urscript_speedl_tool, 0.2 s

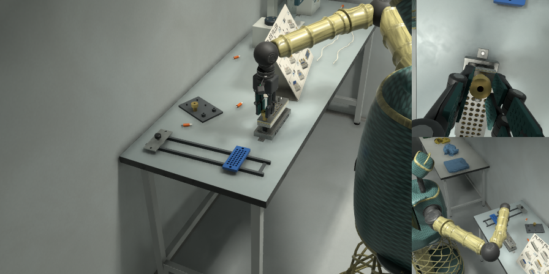R 168 1019 1580, 0 100 0, -82 0 58, 27. Base. Camera 1140, -3 58 81, 100 5 0

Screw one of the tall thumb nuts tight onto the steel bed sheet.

speedl(in_tool([0.000, 0.000, 0.000, 0.00, 0.00, -1.05]), a=5)
rq_move(170)
set_base([0.000, 0.000, 0.00])
